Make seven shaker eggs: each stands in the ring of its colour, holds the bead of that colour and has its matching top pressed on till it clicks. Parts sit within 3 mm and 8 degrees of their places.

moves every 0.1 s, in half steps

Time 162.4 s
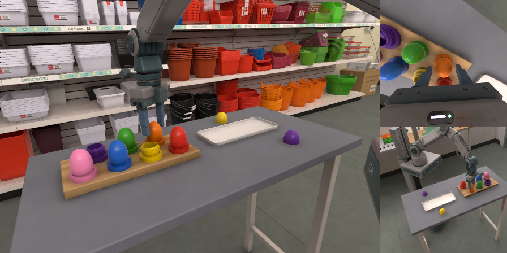C521 R472561403499600500545500589059e521464340

R502468502
R507450509
R517444517
R537456539
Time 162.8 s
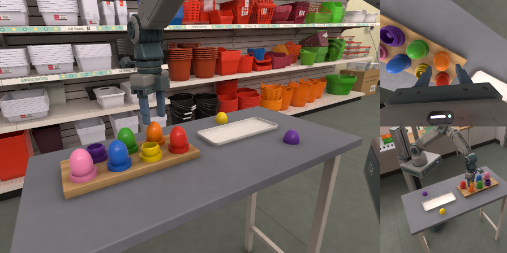C521 R473552405499600501545500589059e524459340

R556474558
R567490571e521490538
R571498575e519496542
R573500576e521498546
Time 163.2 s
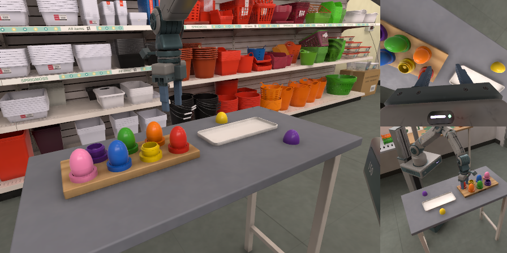C521 R486548418499600500545500589059e528456348

R575500578e522498550
R575500576e522502550
R573500576e524506552
R573500576e526508552
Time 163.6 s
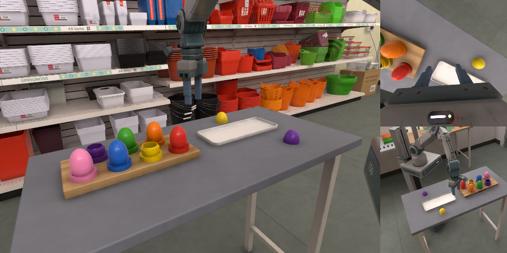C521 R502548434499600500545500589059e533457359

R573500576e526512554
R573502576e526514556
R571506573e528518556
R565522569e526526556
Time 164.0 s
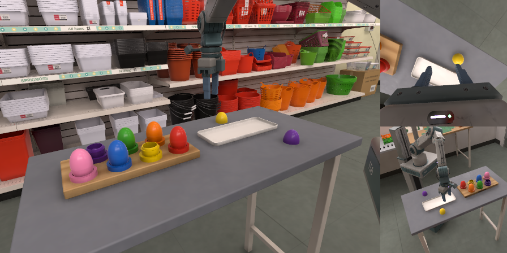C521 R518549451499600500545500589059e539460371

R554540558e520534552
R535550539e509534539
R521552520e502528524
R510542507e497522514
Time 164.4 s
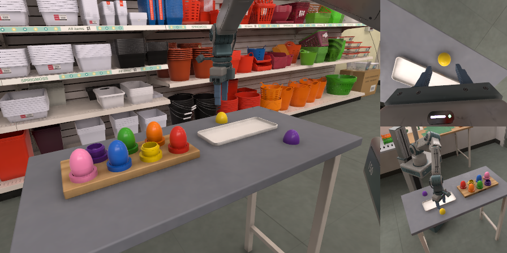C521 R526558459499600500545500589059e542466379

R502526502
R500512500
hold
hold
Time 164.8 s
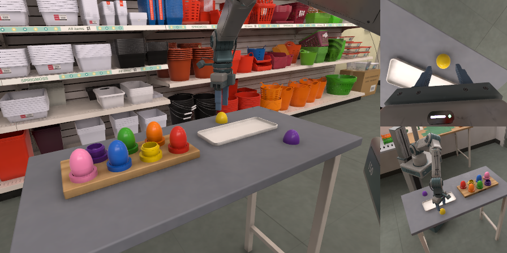C521 R527562460499600501545500589059e541468380

R500518500
R500536500
R500546500
R500542500
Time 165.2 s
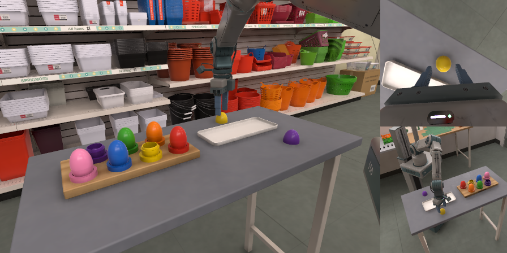C521 R526568460499600501545500589059e541471381

R502532500
R500520500
R500510498
hold
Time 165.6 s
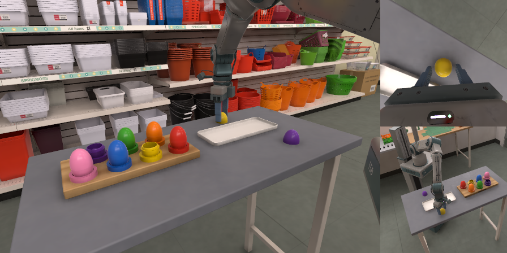C521 R527573460499600501545500589059e540474383

hold
hold
R500500500500500500480
hold
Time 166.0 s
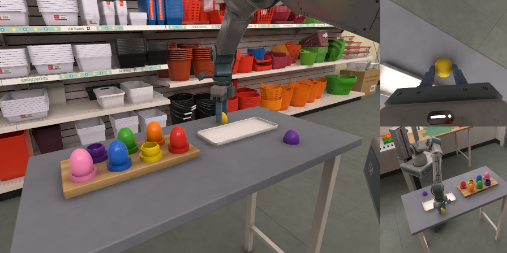C521 R527573460499600501545500589043e540474383

hold
hold
R500492500
R500476500
R498452500
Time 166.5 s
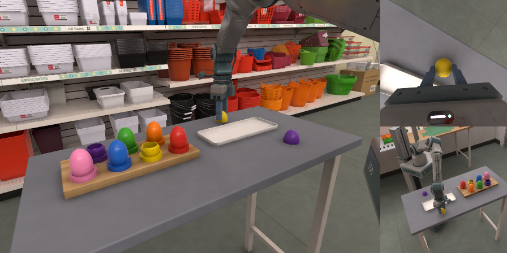C521 R526571460499600501545500589042e541473382

R496426496
R493408489e504454472
R488406479e500452466
R476424466e497456460
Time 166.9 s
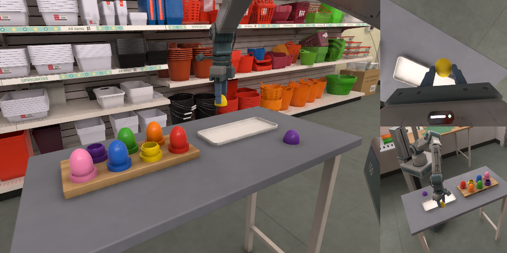C521 R525554457499600501545500589042e542463377

R465450451e491460455
R455476437e482468449
R445492424e476472442
R442498416e476474438
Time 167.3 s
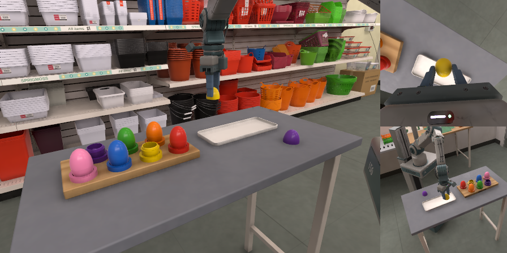C521 R516547445499600501545500589042e538456366

R442500412e478476438
R442500414e480480438
R440500413e482484441
R440500413e484486441
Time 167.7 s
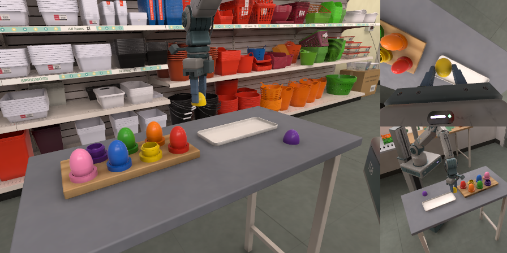C521 R503547426499600501545500589042e534451352

R440500413e484488443
R440498413e484492443
R440500413e486494445
R440500413e488496447
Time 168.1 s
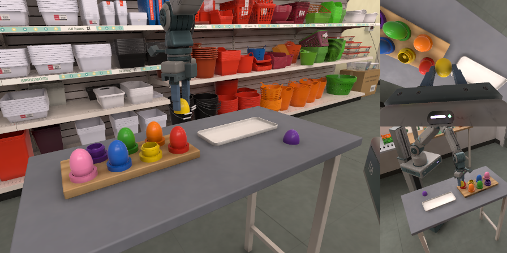C521 R490547408499600501545500589042e531449340

R440500413e488498447
R442504416e488502449
R444510418e487508455
R451518430e485512463
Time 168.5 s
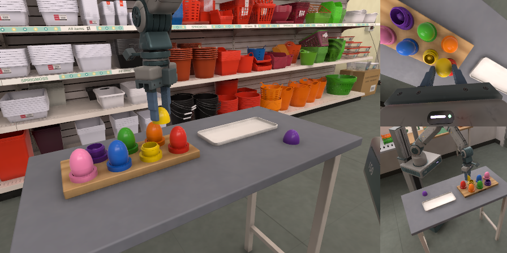C521 R478548390499600500545500589042e528450329

R466530449e484518475
R480534470e485516487
R491528487e490512497
R496516496e494508502
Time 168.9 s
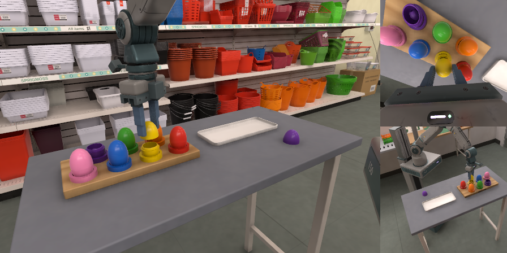C521 R472554382500600500545500589042e525453325

R500508500e498504500
hold
hold
hold
R500510500500500500490
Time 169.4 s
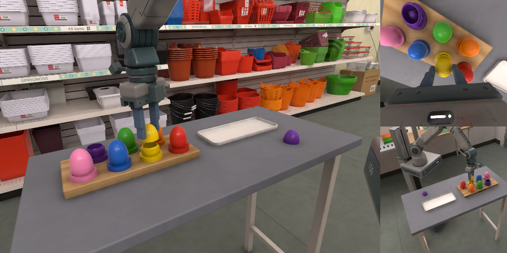C521 R472555382499600500545500589043e525453326

R500522500
R500526500
R500522502
R502516500
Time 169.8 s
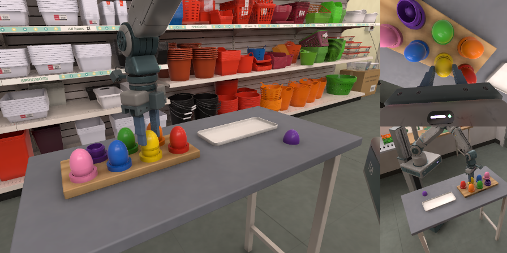C521 R472560382499600500545500589043e523456326

R500512500
R500512500
R500516500
R500524500
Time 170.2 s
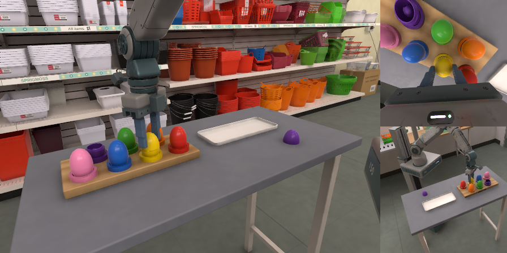C521 R472561382499600500545500589043e523456327

R500530500
R500530500
hold
hold
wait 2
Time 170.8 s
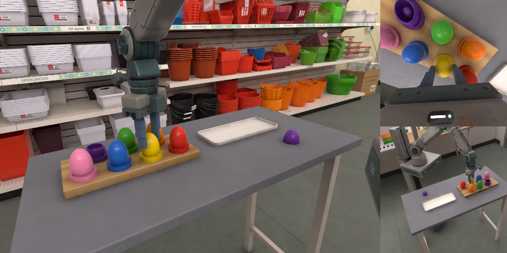C521 R472561382498600501545500589043e523456327

R502506498
R502484498
R500478500
R500478500
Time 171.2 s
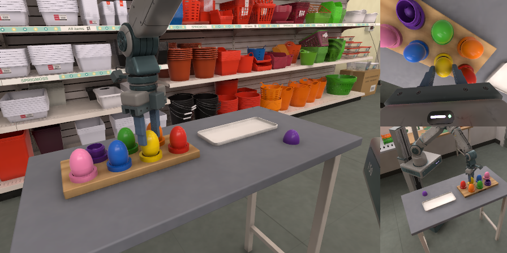C521 R472559382499600500545500589043e524455327

hold
hold
R500500498
hold
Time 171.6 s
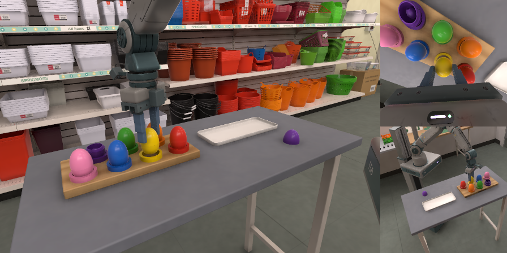C521 R472558382499600500545500589043e524454326

hold
hold
R500510502
R500518502
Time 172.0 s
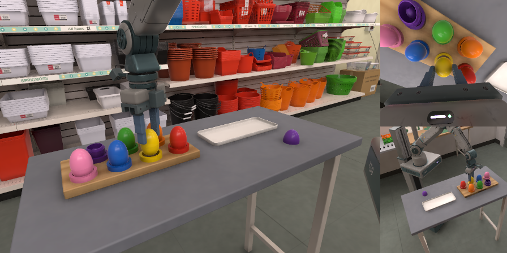C521 R472558382499600500545500589043e524455327

R500518502
R500510500
R500504500500500502500
hold
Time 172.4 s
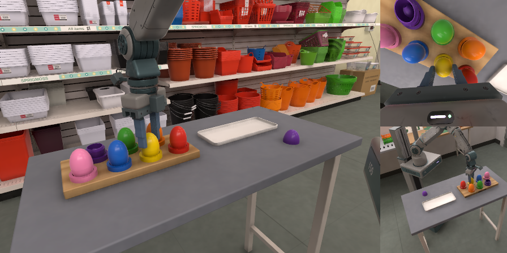C521 R472561382499600500545500589043e523456327

hold
R500500500500500500517
hold
hold
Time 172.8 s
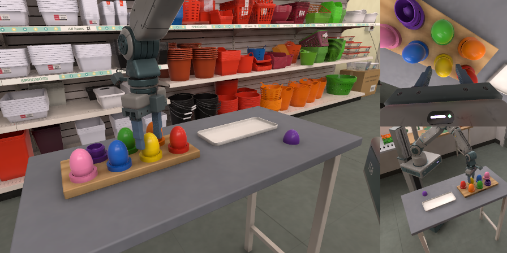C521 R472561382499600500545501589060e523456327

hold
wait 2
R500484500
R502468500e507488490
R512454503
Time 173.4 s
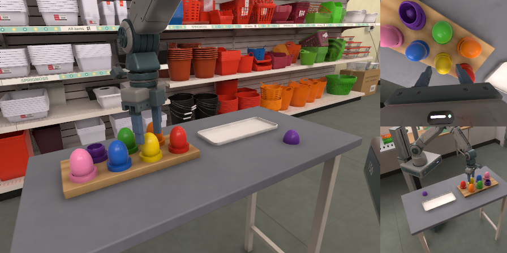C521 R472556382499600500545501589060e524454326

R526452506
R555462518
R582480526
R598492529
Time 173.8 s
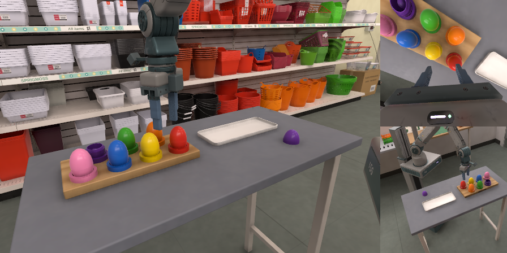C521 R486550386498600500545501589060e531446327

R602496530
R604498530
R604500530e537470515
R602500530
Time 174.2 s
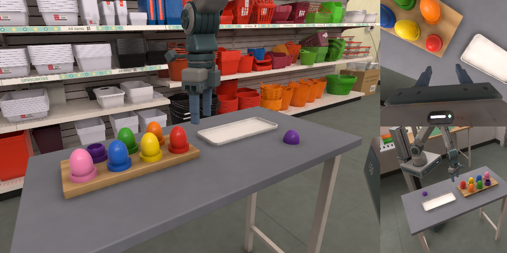C521 R508550392498600500545501589060e540438331

R600500527
R602500530
R602500530
R602500530
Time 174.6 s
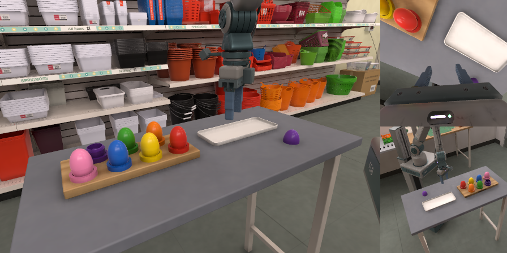C521 R529550398498600500545501589060e549432336

R602500530
R602500530
R602500530
R602500530e530494528
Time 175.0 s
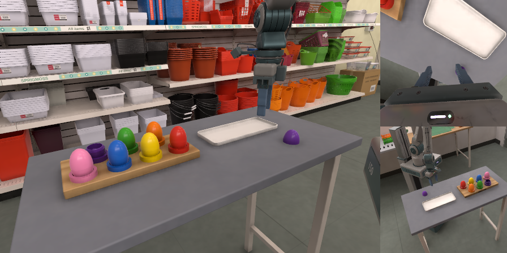C521 R551550404498600500545500589060e558429343

R602504530
R594518527
R584532524
R559544516
